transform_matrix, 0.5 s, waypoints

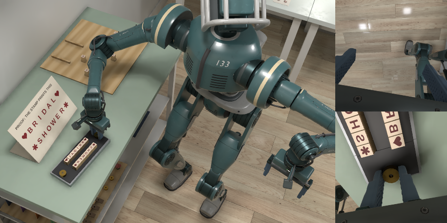R 424 -274 40, 0 0 -100, 7 -100 0, 25. L 296 433 302, 0 0 -100, 0 -100 0, 110. Base. Camera 1044 499 1456, -50 -35 -79, -63 78 5
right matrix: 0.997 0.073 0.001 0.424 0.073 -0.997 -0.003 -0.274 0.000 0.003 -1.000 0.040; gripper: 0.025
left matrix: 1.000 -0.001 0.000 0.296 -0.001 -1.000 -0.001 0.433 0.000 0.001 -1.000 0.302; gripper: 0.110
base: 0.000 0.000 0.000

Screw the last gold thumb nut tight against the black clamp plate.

right matrix: 0.873 -0.488 0.004 0.425 -0.488 -0.873 -0.006 -0.274 0.006 0.003 -1.000 0.041; gripper: 0.040
left matrix: 1.000 -0.001 0.000 0.296 -0.001 -1.000 0.000 0.433 0.000 0.000 -1.000 0.302
